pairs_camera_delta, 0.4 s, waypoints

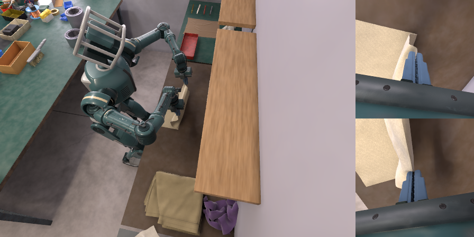R 2 -31 1230, 23 55 81, 96 2 -28, 2. L 59 -252 1368, 23 55 81, 96 1 -28, 2. Base. Camera 1929, 0 -53 -85

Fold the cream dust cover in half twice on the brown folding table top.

R: position x=+26 y=-7 z=-22 rotation rx=+0.0 ry=+0.3 rz=+0.4 grip=+2 | L: position x=+26 y=-7 z=-23 rotation rx=+0.2 ry=-0.1 rz=-0.2 grip=+2 | base forward=+0 left=+0 turn_left=+0.0
